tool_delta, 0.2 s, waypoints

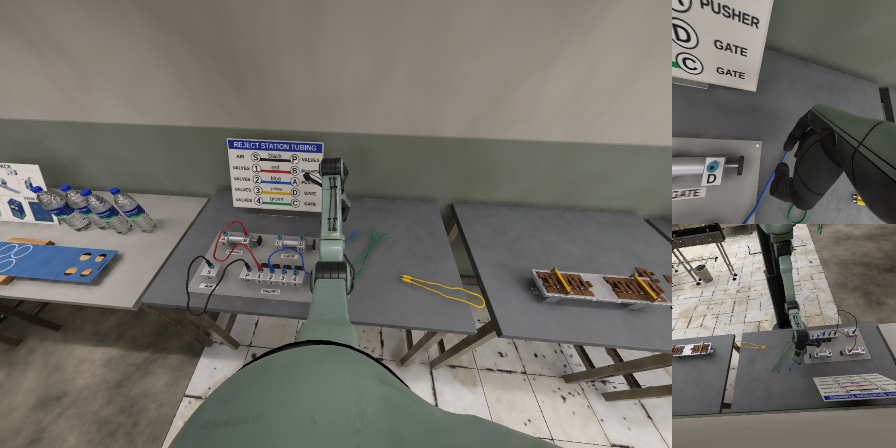R -27 668 601, -27 87 -42, 52 50 70, 11, tips 22 35 129, 23 78 131, 8 53 89, -14 48 79. Base. Head -15 48. Camera 799, 0 74 67, 100 0 0

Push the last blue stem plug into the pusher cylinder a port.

R494514493493508525499t501500500i500500500m500499500r500500499 B500500500
